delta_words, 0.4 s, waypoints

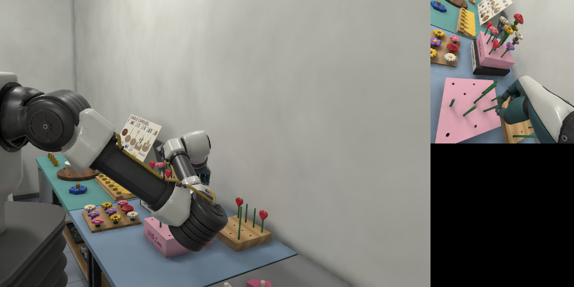R -53 425 1097, 0 100 0, 4 0 100, 0, tips 15 37 124, 16 55 125, 7 44 69, -10 41 61, -22 40 55. Base. Camera 587, 1 22 98, 100 -5 0

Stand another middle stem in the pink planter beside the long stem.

R up 5 tipaway 0t500499500i500501500m500500500r500500500l500501501 B500500500
